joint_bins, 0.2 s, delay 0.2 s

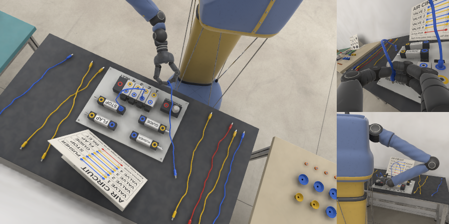R joints -45 62 -43 132 51 1 137, 333 -297 134, 91 27 -31, 13 -91 -40, 2, tips 0 -14 157, 15 6 162, -15 15 161. Torso joints 922. Base. Camera 882 -366 1251, -33 7 -94, -8 99 10

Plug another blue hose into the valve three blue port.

125 130 132 112 147 146 133 0 128 128 128 128 128 128 128 128 128 127 128 128 128
